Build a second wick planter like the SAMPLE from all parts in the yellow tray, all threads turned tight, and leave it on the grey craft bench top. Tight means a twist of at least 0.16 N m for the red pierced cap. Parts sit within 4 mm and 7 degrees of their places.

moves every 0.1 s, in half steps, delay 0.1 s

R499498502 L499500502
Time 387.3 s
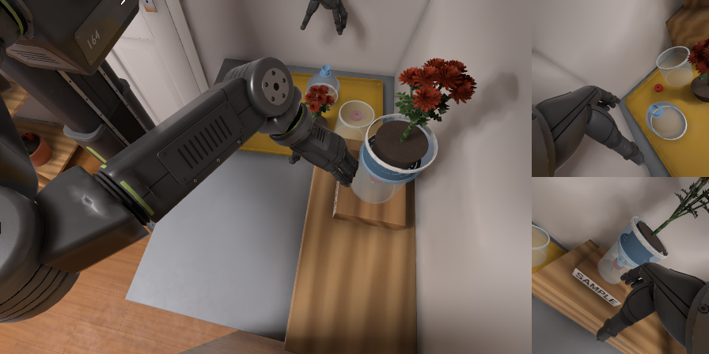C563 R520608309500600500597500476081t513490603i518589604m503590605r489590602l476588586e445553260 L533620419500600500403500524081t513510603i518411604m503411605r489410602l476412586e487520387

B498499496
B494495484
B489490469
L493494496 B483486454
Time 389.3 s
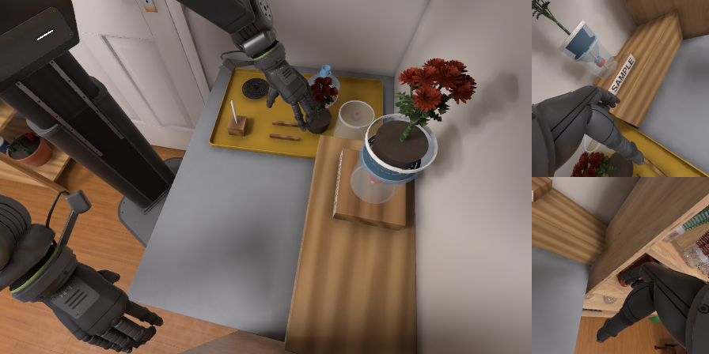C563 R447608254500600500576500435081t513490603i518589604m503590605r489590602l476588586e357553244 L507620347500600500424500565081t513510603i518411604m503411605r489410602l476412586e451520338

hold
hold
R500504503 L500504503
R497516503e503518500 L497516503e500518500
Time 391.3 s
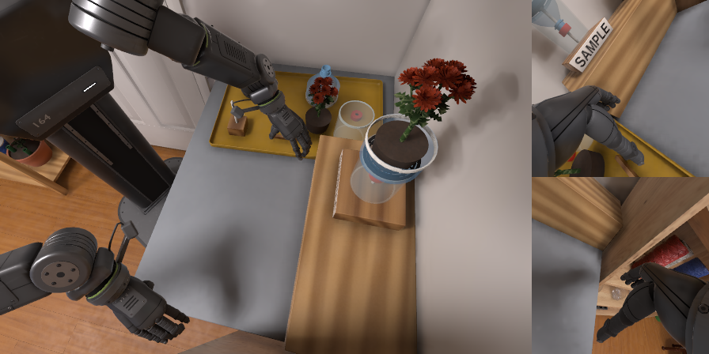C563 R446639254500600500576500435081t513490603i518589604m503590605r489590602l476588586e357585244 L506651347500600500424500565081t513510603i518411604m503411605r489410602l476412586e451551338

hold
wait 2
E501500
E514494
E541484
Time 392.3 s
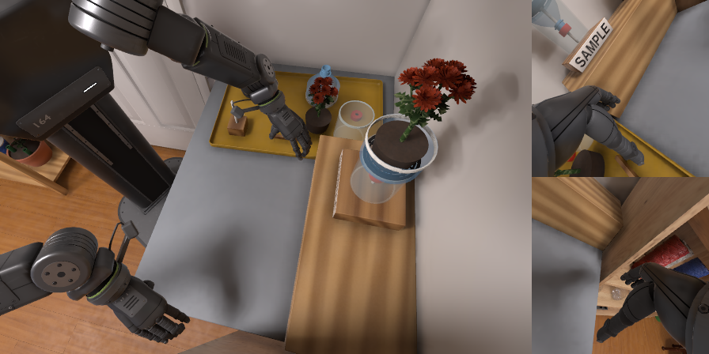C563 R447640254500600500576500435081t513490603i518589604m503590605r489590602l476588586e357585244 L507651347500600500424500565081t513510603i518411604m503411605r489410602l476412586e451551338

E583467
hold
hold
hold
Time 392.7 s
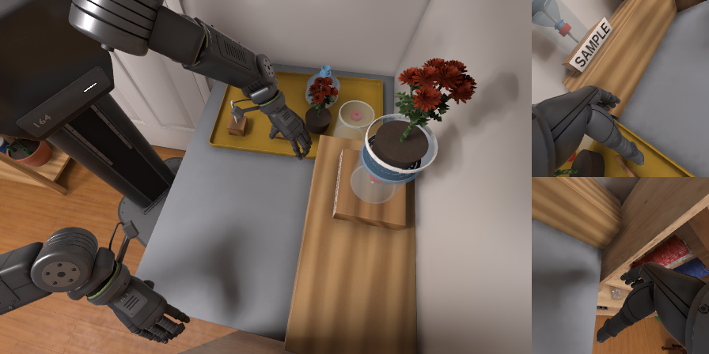C563 R447640254500600500576500435081t513490603i518589604m503590605r489590602l476588586e357585244 L507651348500600500424500565081t513510603i518411604m503411605r489410602l476412586e451551338

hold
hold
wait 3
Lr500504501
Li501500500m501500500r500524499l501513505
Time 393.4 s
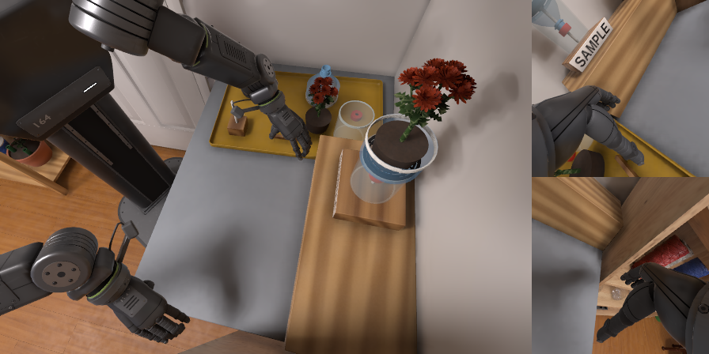C563 R447640254500600500576500435081t513490603i518589604m503590605r489590602l476588586e357585244 L507651348500600500424500565081t513510603i518411604m503411605r489410602l476412586e451551338

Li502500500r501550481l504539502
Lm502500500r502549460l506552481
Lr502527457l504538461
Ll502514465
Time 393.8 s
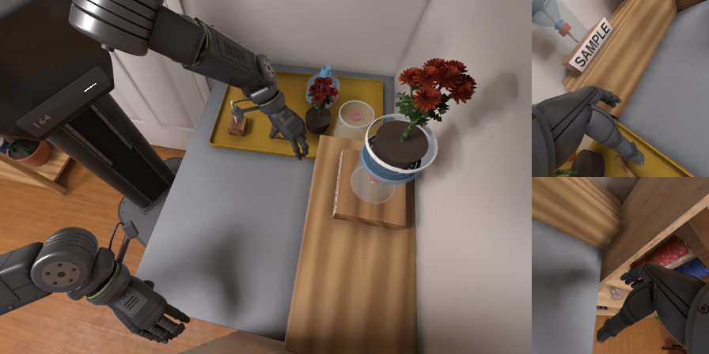C563 R447640254500600500576500435081t513490603i518589604m503590605r489590602l476588586e357585244 L507651348500600500424500565081t513510603i520411604m505411605r491465573l481462578e451551338

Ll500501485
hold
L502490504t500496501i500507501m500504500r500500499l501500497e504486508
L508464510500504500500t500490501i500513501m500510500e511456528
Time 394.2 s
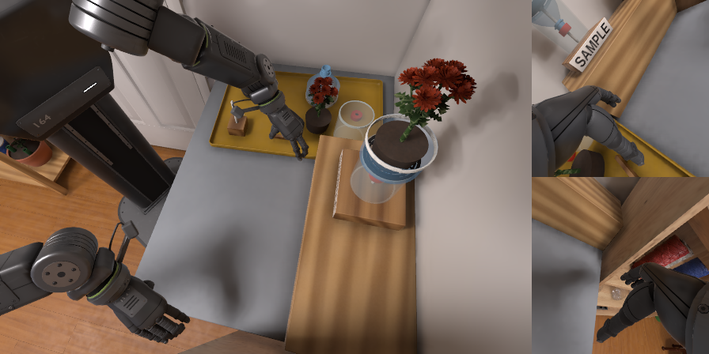C563 R447640254500600500576500435081t513490603i518589604m503590605r489590602l476588586e357585244 L507651348500600500424500565081t513510603i520412604m506411605r491466556l482468553e451551338

L516434518500506500500t500489501i500514500m500512500e515426552
L525404527500510500500t500487500i500511500m500512500e514402576
L531388537500510500500t500488500i500512500m500512500e512390598
L537382549500512500500t500488500i500512500m500512500e515388622
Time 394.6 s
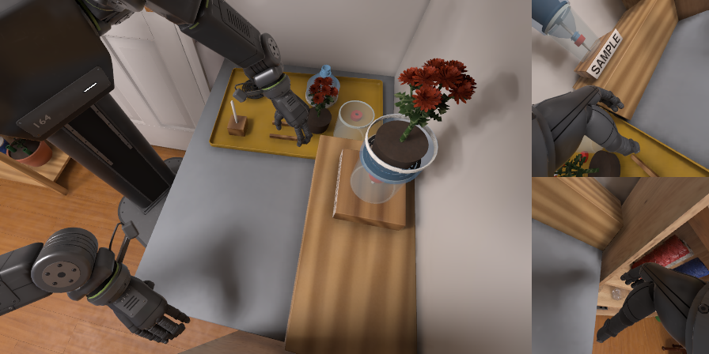C563 R447640254500600500576500435081t513490603i518589604m503590605r489590602l476588586e357585244 L510639351500600500426500568057t513496605i520428605m505425605r491467556l482467550e453540346

L545388559498512500500t500488500i500512500m500512500e517404630
L558398569498514500500t500489500i500505500m500511500e519436612
L570418574500512500500t500495500i500504500m500505500e526470583
L586444578500512500500t500497500m500503500e544504561
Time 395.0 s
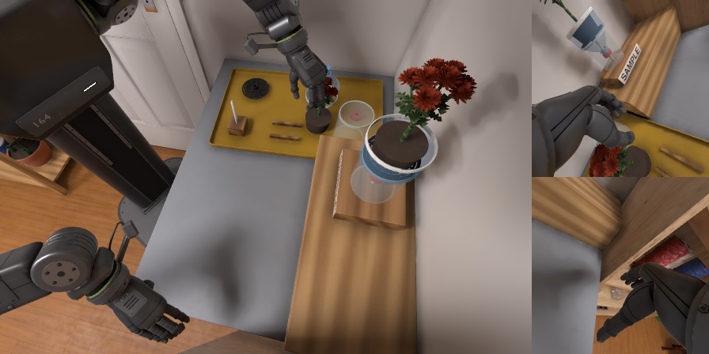C563 R447640254500600500576500435081t513490603i518589604m503590605r489590602l476588586e357585244 L519620361500600499432501573029t513482605i520441605m505440605r491467556l482467550e455523367

L596476572502512500500m500502500e565532548
L604516559502512500500t500492498i500505499m500505498r500500498l500500499
L599554544500512500500t500498500i501500500m500501500r501500500l500499500
L583588526500512500500i500499500e590610500
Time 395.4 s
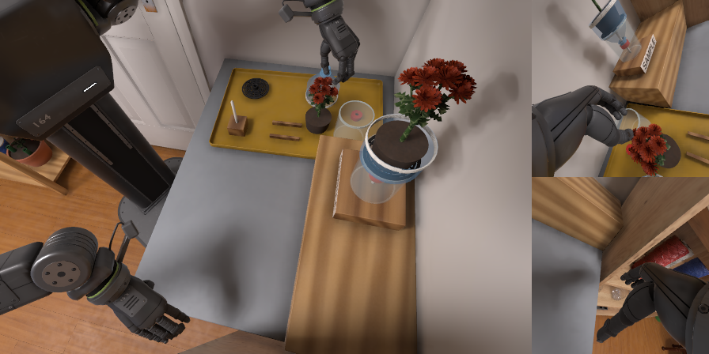C563 R447640254500600500576500435081t513490603i518589604m503590605r489590602l476588586e357585244 L536617373500600500438500578021t513477604i520445605m505444604r491467555l482467549e465526377

L560600512500512498500m500498501r500500501l500500501e573618478
L534592503500510496500t500501500i500499500e551604469
L514568500e531576475
L502536500
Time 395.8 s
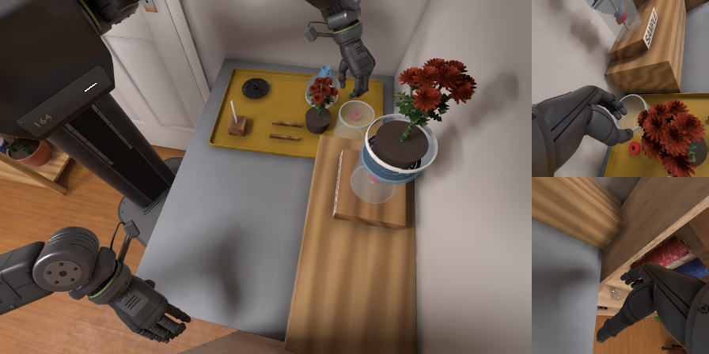C563 R447640254500600500576500435081t513490603i518589604m503590605r489590602l476588586e357585244 L547633375499600500443499582024t513479604i520443605m505442605r492467556l482467550e479545376

L498514500500502498500
hold
hold
hold
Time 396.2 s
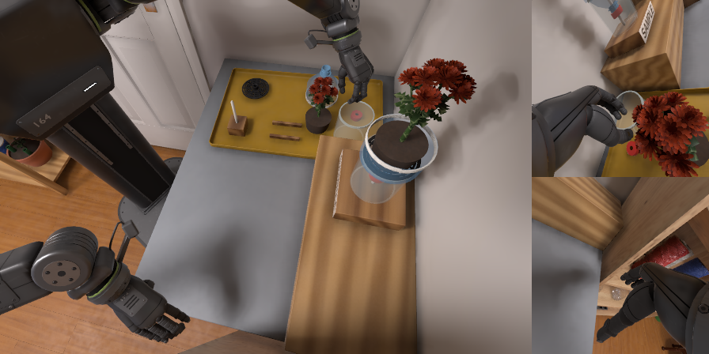C563 R447640254500600500576500435081t513490603i518589604m503590605r489590602l476588586e357585244 L547636375500600500444500583024t513479604i520442605m505442605r492467556l482467550e480550374

hold
hold
L496496500
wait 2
L496498500
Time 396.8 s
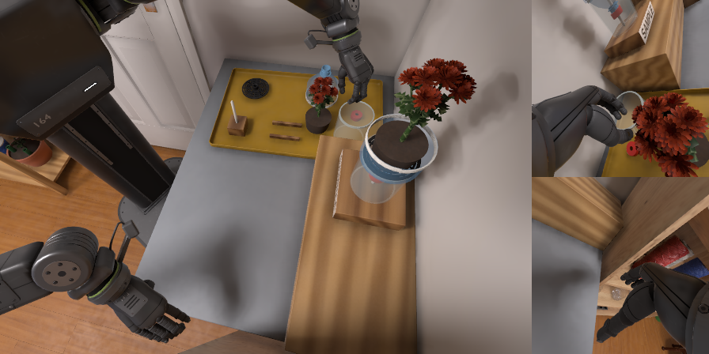C563 R447640254500600500576500435081t513490603i518589604m503590605r489590602l476588586e357585244 L547636375500600500444500583024t513479604i520442605m505442605r492467556l482467550e480550374

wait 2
L502504502498510500500e508522498
L506508504498522500500e516540500
L510514506500532500500
L512516506500534500500
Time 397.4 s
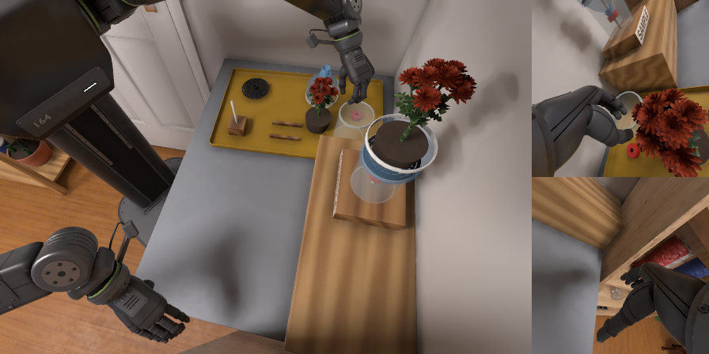C563 R447640254500600500576500435081t513490603i518589604m503590605r489590602l476588586e357585244 L548637375500600500451500587024t513479604i520442605m505442605r492467556l482467550e481552374

L510516504500532500500
L506516504500526500500
L504516504500518498500
L500516502498510498500
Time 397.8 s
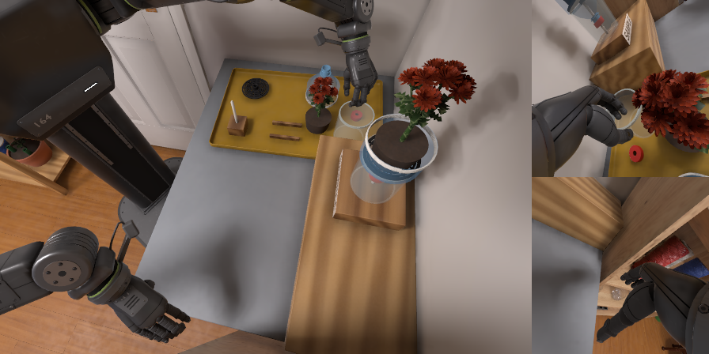C563 R447640254500600500576500435081t513490603i518589604m503590605r489590602l476588586e357585244 L550640376499600500468500595024t513479604i520442605m505442605r492467556l482467550e485559377

L500514500
L498514500500502500500
L498516502
L498516502
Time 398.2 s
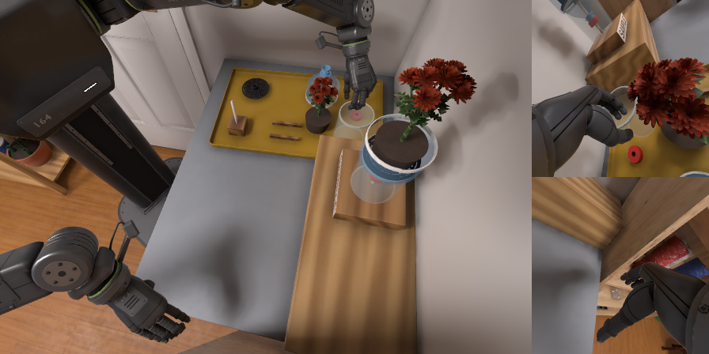C563 R447640254500600500576500435081t513490603i518589604m503590605r489590602l476588586e357585244 L550643376500600500471500596024t513479604i520442605m505442605r492467556l482467550e486562378

L498516500
L498516500t500497500i500502500m500503500
L498512500t500495500i500504500m500505500
L498508500i500504500m500505500
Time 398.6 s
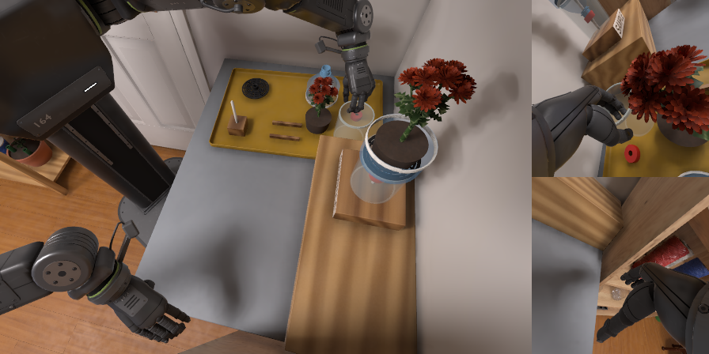C563 R447640254500600500576500435081t513490603i518589604m503590605r489590602l476588586e357585244 L550647376500600500471500596022t513478604i520443605m505444605r492467556l482467550e487565378

Lt500496500i500505500m500505500
Lt500496500i500505500m500505500
Lt500496500i500505500m500505500
Lt500496500i500505500m500506500
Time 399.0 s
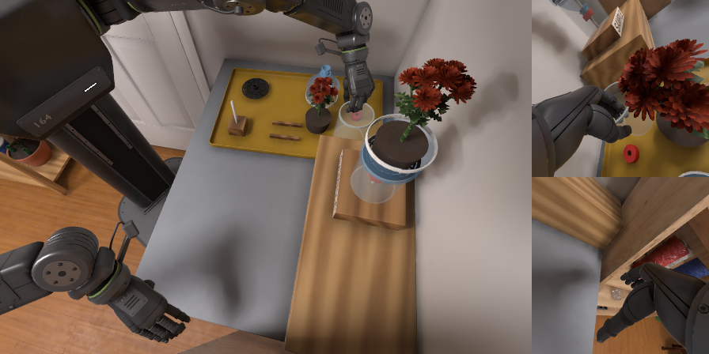C563 R447640254500600500576500435081t513490603i518589604m503590605r489590602l476588586e357585244 L550648376500600500471500596010t513472604i520450605m505450605r492467556l482467550e487566378

Lt500496500i500505500m500506500
Lt500496500i500505500m500506500
Lt500496500i500505500m500502499
Lt500493498i499503499m499504498l500500499
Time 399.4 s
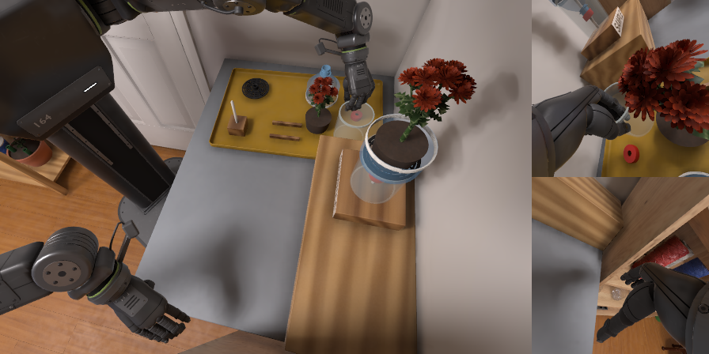C563 R447640254500600500576500435081t513490603i518589604m503590605r489590602l476588586e357585244 L550648376500600500471500596001t513469605i520455606m506456606r492467556l482467550e487566378

Lt502480491i497508495m499510494r500500498l500500498
L496496502t503476488i497511494m499512493l501500498
L496480502r500500497l501500498
L496458500t503477489i497512495m499513493l501500498
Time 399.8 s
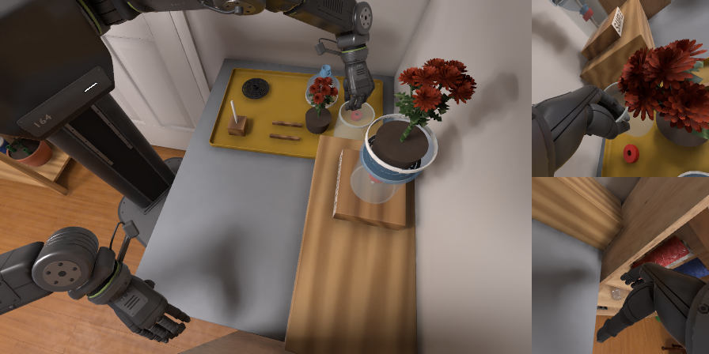C563 R447640254500600500576500435081t513490603i518589604m503590605r489590602l476588586e357585244 L550647376500600500471500596000t513467604i520456605m503456605r492467554l482467548e487566378

L494424496500504500500i496511495r500500498e488452496
L490396490500508500500r500500498l500500498
L482378480500512500500t503474487i497514493m500514491r500500498
L473376471500514500500t504472485i498516492m499516490r500500498l500500498e466426481
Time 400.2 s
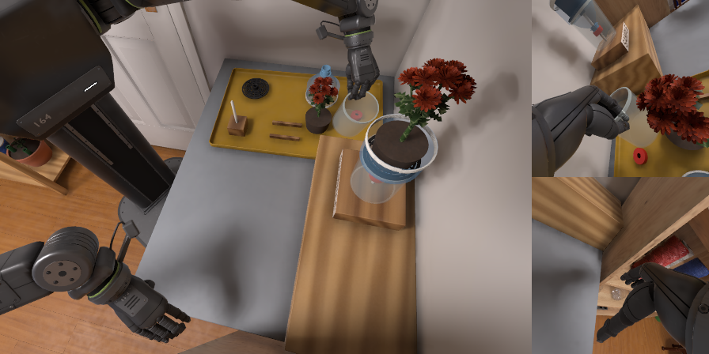C563 R447640254500600500576500435081t513490603i518589604m503590605r489590602l476588586e357585244 L549634375500600500474500597000t513466604i518455605m504457606r492467551l482467546e485558377

L463380461500514500500t504469482i496518491m499518488r500500498e458414491
L455388451500514500500i495516492r500499498l500499498e452406503
L443396443500514500500e444404507
L430408436500514502500i496517491r500499499e436414494
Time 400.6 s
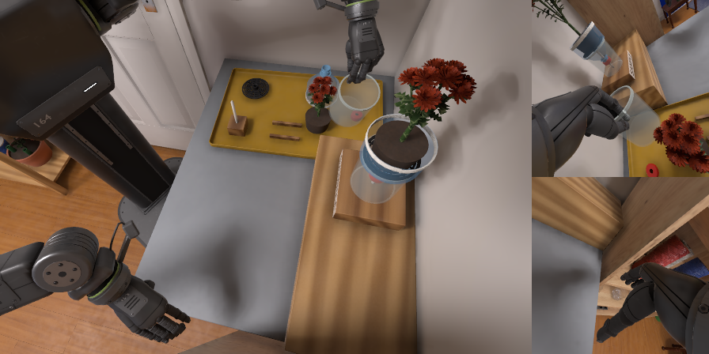C563 R447640254500600500576500435081t513490603i518589604m503590605r489590602l476588586e357585244 L543614368501600500482500598000t512465603i519456605m505456606r492466549l482466544e477542375

L416426434500514502500
L404446432500514502500
L394474435500514502500t504470483r499499499l500499499
L390502441500514502500e431456474
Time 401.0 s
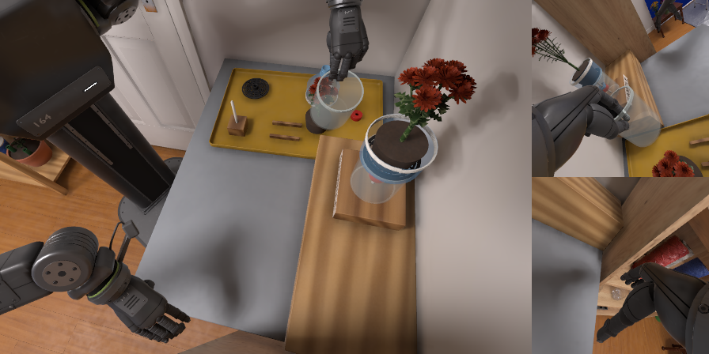C563 R447640254500600500576500435081t513490603i518589604m503590605r489590602l476588586e357585244 L529602356501600500490500600000t512466604i520456605m505456606r492466548l482466543e465528372

L395536453500514502500e452466493
L403564464498516500500
L419590476498516502500r500499499e497512476
L436606484500514502500e513540454
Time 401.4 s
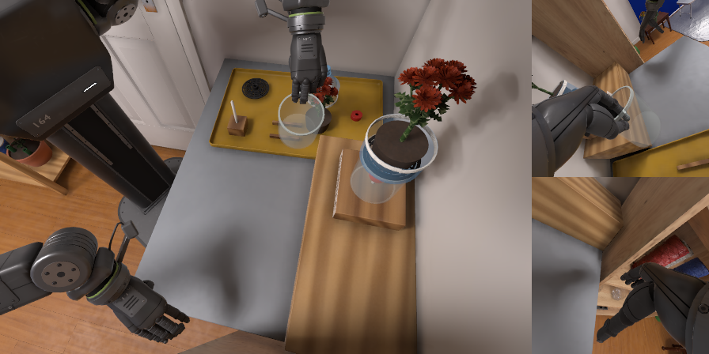C563 R446640254500600500576500435081t513490603i518589604m503590605r489590602l476588586e357585244 L513607348501600500497500600000t512466604i520456605m505456606r491465547l482465543e454521369

L454616489500514502500e529562441
L466620493500512500500e536576439
L478620499500512500500e543586445
L486614500500510500500e541590453
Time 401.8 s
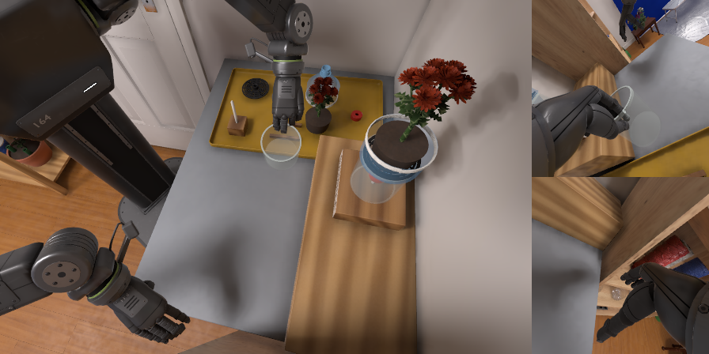C563 R447640254500600500576500435081t513490603i518589604m503590605r489590602l476588586e357585244 L503630345500600500507500600000t512466604i520456605m505456606r491464547l482465542e458530360

L492594500e535580467
L496572500e525564475
L496546502e516542486
L498528502t503477488i497513494m499515491e510528492
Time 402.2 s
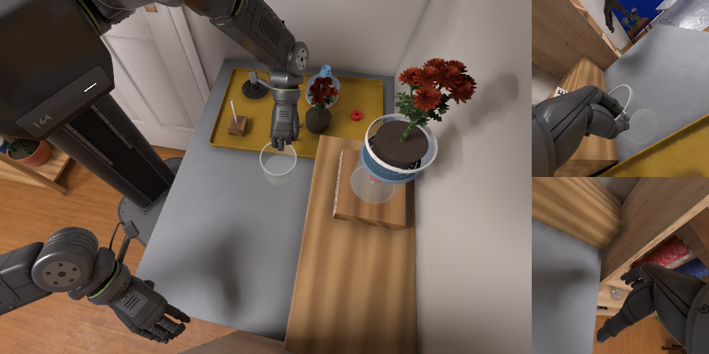C563 R447640254500600500576500435081t513490603i518589604m503590605r489590602l476588586e357585244 L502646345499600500511500599000t512466604i520456605m505456606r491464547l482465542e464544353

L498514502t501491497i499504499m500505498
Lt500500499i500499500m500499500
Lt500500499i500498500m500498500
Lt500500499i500498500m500497500
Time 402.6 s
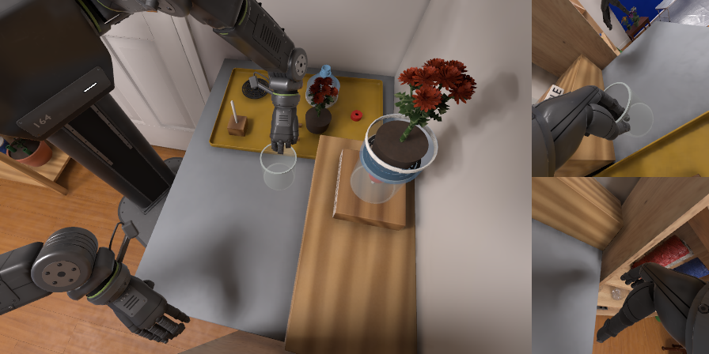C563 R447640254500600500576500435081t513490603i518589604m503590605r489590602l476588586e357585244 L502649345500600500511500599001t513469604i519455605m505456606r491464547l482465542e465547352

Lt500501500i500497500m500497500
Lt500505500i500494500m500493500r500501501l500500501
Lt500511501i500490500m500490500r500502503
Lt500508501r500501505l500501503
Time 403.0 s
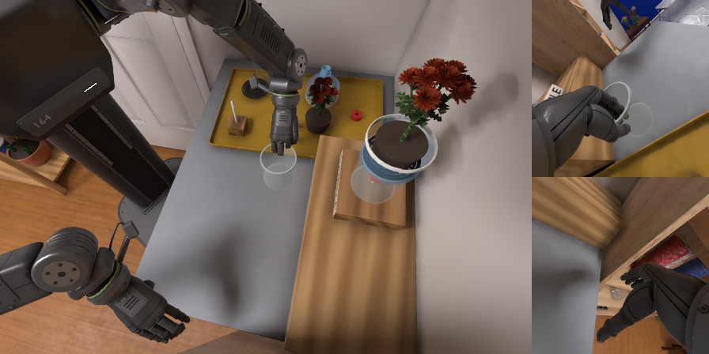C563 R447640254500600500576500435081t513490603i518589604m503590605r489590602l476588586e357585244 L502649345500600500511500599009t512472604i519450605m505450606r491465547l482465543e465547352

Ll501502505
Lr500500502
Lr500500502l500500503
Ll500500501
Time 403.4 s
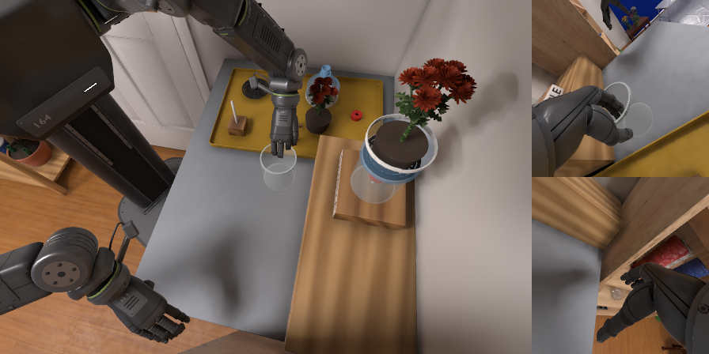C563 R447640254500600500576500435081t513490603i518589604m503590605r489590602l476588586e357585244 L502649345500600500510500599023t512478605i519443605m505443606r491466553l482467548e465547352

Lr500500502l500500501
Lr500500502l500500501
Li501500500
hold
Lr500500501l501500501
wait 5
L500480504
L500458504e490468512
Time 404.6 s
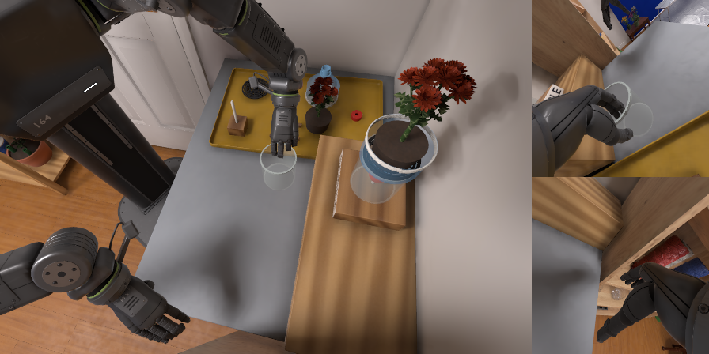C563 R447640254500600500576500435081t513490603i518589604m503590605r489590602l476588586e357585244 L502649345500600500510500599023t512478605i520443605m505443606r491466555l482467550e465547352

L502430504e483446522
L512416502500496500500t500502500i500498500m500498500e481436532
L546418503500488500500t500507500i500492500m500492500e495450540
L584432504500480500500t500512500i500488500m500488500
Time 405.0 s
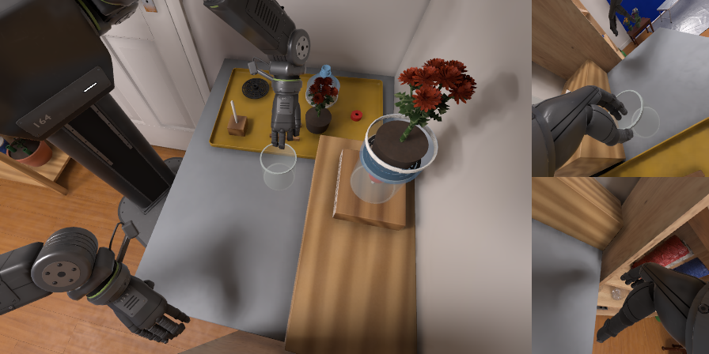C563 R447640254500600500576500435081t513490603i518589604m503590605r489590602l476588586e357585244 L503637346500600500509500600025t512479605i520442605m505442606r491466555l482467550e462539355

L614454509500474500500
L624472517500474500500
L625488531500474500500
L623498545498474498500
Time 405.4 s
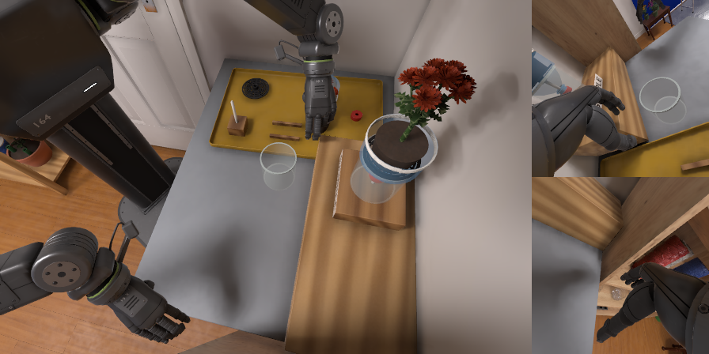C563 R447640254500600500576500435081t513490603i518589604m503590605r489590602l476588586e357585244 L523629347499600500494500600046t512490605i520431605m505431606r491466555l482467550e467538361

L616508559498472498500
L610516571500472496500
L598526584500472498500
L588536592500474498500
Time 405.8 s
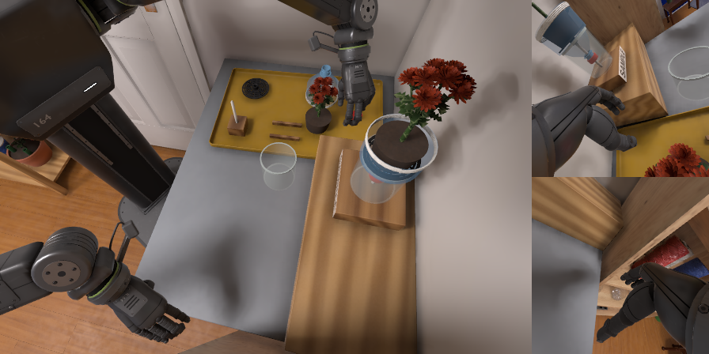C563 R447640254500600500576500435081t513490603i518589604m503590605r489590602l476588586e357585244 L541630356499600500480500598047t512490605i520431605m505431606r491466555l482467550e477549368

L575548600500474498500
L563562600500474496500e541586557
L548578595500472496500e531588549
L536590581500474496500e523598537
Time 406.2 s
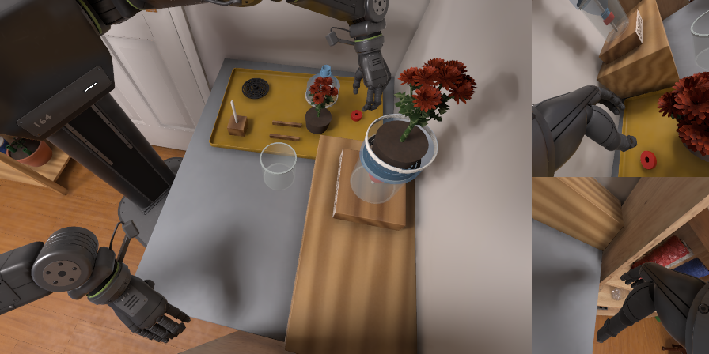C563 R447640254500600500576500435081t513490603i518589604m503590605r489590602l476588586e357585244 L557639375499600500463500593047t512491605i520431605m505431606r491466555l482467550e486562379

L521584557500478498500e517594524
L511570534500484498500e508576510
L504542514
hold
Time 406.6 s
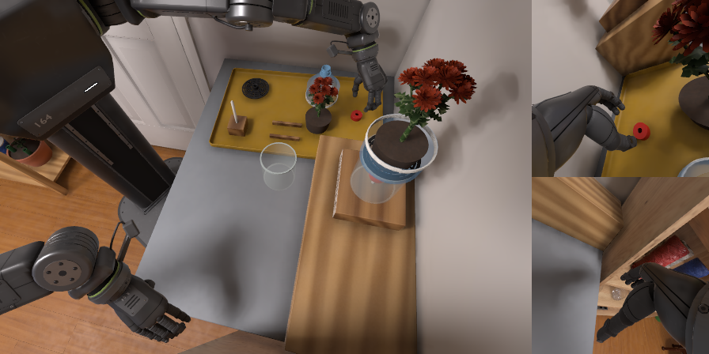C563 R447640254500600500576500435081t513490603i518589604m503590605r489590602l476588586e357585244 L561653384499600499452500588047t512491605i520431605m505431606r491466555l482467550e489577384

R496498500
L496500502
hold
hold
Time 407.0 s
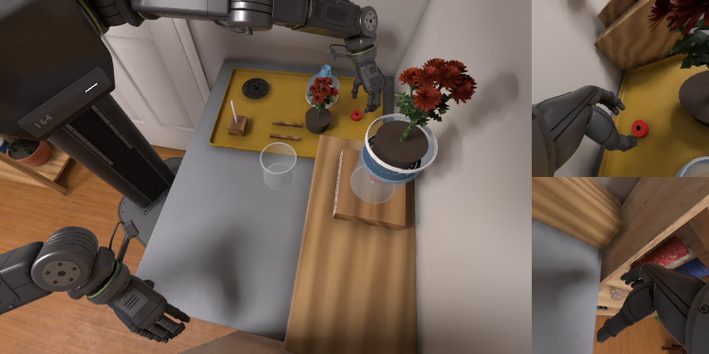C563 R447640254500600500576500435081t513490603i518589604m503590605r489590602l476588586e357585244 L562655384500600499451501587047t512491605i520431605m505431606r491466555l482467550e489580385

hold
L496498498
hold
hold
hold
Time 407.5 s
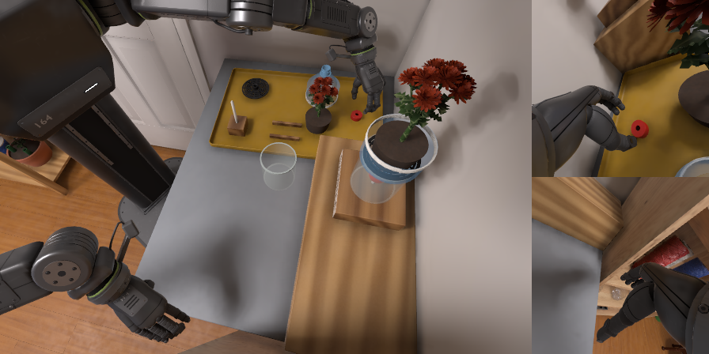C563 R447640254500600500576500435081t513490603i518589604m503590605r489590602l476588586e357585244 L562655384500600499451501587047t512491605i520431605m505431606r491466555l482467550e489580384

L496508500
L494522500502498500500
L494534500
L496538500e498540502
L496540500e498546504
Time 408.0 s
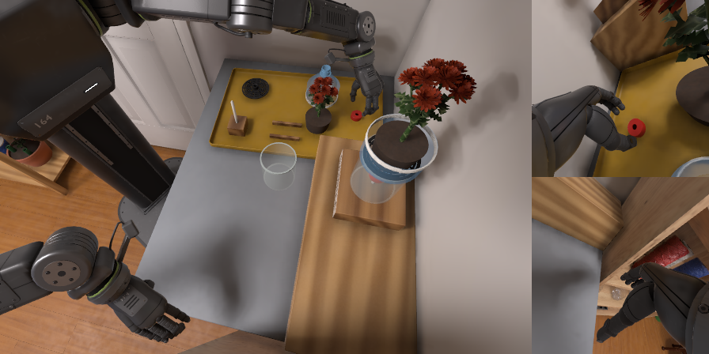C563 R447640254500600500576500435081t513490603i518589604m503590605r489590602l476588586e357585244 L561658384500600500450500587047t512491605i520431605m505431606r491466555l482467550e489582384

L496538500t500496500i500503500m500503500e498542508
L496532500t500494500i500505500m500506500e498538508
L496522502t500494500i500505500e500530508
L498512500t500495500i500505500m500506500e498522504
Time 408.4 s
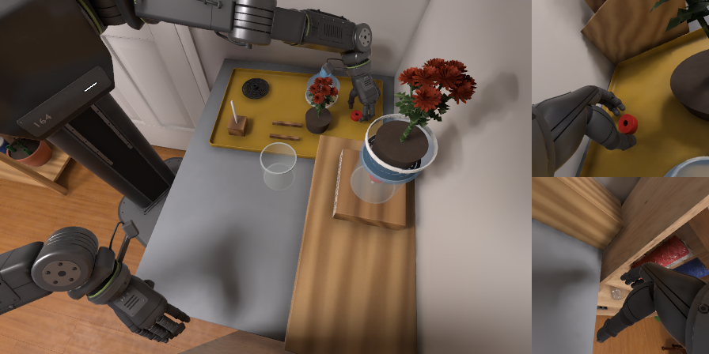C563 R447640254500600500576500435081t513490603i518589604m503590605r489590602l476588586e357585244 L561665384500600501450499587041t512488605i520434605m505434606r491466555l482467550e489589385

L498504500t500496500i500505500m500506500
Lt500495500i500505500m500506500
L496498500t500495500i500505500m500506500
Lt500500499i500505500m500501499
